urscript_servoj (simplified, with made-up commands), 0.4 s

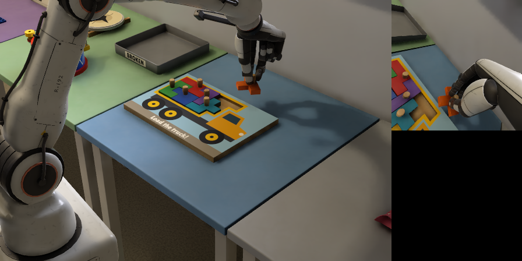R joints -3 22 92 16 39 -53, 728 110 97, 0 -1 -100, 88 47 0, 4, tips 22 53 176, 33 76 177, 8 80 178, -14 60 80, -31 59 72. Torso joints 328. Base. Camera -196 -945 870, 47 68 -56, 81 -59 -2
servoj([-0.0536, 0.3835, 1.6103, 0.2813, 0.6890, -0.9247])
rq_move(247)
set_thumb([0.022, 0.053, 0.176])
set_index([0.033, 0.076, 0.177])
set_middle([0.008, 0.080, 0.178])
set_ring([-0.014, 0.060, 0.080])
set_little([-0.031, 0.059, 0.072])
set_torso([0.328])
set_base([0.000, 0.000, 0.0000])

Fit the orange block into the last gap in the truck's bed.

servoj([-0.0325, 0.3833, 1.6143, 0.4211, 0.8780, -1.3844])
rq_move(255)
set_thumb([0.021, 0.062, 0.174])
set_index([0.033, 0.074, 0.177])
set_middle([0.008, 0.073, 0.175])
set_ring([-0.015, 0.061, 0.079])
set_little([-0.030, 0.059, 0.072])
